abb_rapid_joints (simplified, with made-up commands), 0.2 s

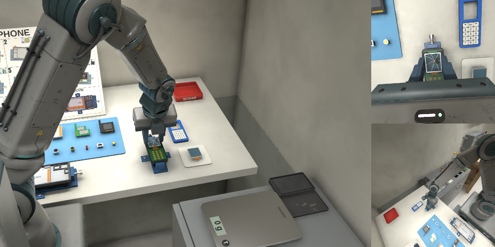R joints 85 26 33 123 3 25 -59, 354 -338 50, 31 1 -95, 2 -100 0, 33. Torso joints 501. Base. Camera -543 -191 725, 80 -21 -57, -25 -97 2
MoveAbsJ [84.7,25.7,33.3,123.4,3.3,24.8,-59.3], v10, fine, tool0;
g_MoveTo 33.0;
Set_torso [501.2];
Set_base [0.0,0.0,0.0];

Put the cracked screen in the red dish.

MoveAbsJ [84.1,24.5,33.4,121.3,3.7,27.7,-58.3], v100, fine, tool0;
g_MoveTo 29.2;
